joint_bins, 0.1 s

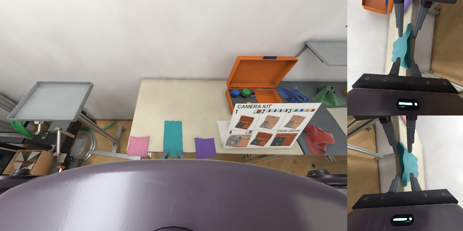R joints -3 34 -97 92 67 -1 -53, 255 -36 14, 85 40 -33, 36 0 93, 26. L joints 4 35 -106 91 72 -4 -49, 257 45 13, 85 -42 -33, -36 0 -93, 26. Torso joints 833. Base. Head 0 60. Camera 118 0 727, 50 0 -87, 0 -100 0

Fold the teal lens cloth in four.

128 128 128 129 128 128 128 60 128 129 128 129 129 128 128 60 128 128 128 128 128 128
